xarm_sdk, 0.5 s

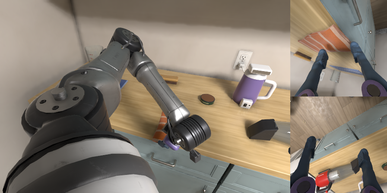R 442 56 1106, 0 0 -100, 0 100 0, 100. L 311 376 921, 13 59 -80, -84 -37 -41, 55. Camera 77 78 1385, 34 72 -60, 90 -43 0
right.set_servo_cartesian([441.7, 56.3, 1106.2, -180.0, 0.0, 180.0])
right.set_gripper_position(850)
left.set_servo_cartesian([311.2, 376.3, 920.9, -153.1, 26.2, -53.4])
left.set_gripper_position(471)

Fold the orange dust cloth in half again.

right.set_servo_cartesian([441.7, 56.4, 1106.1, -180.0, 0.0, 180.0])
left.set_servo_cartesian([305.6, 368.3, 896.7, -134.5, 20.2, -36.7])
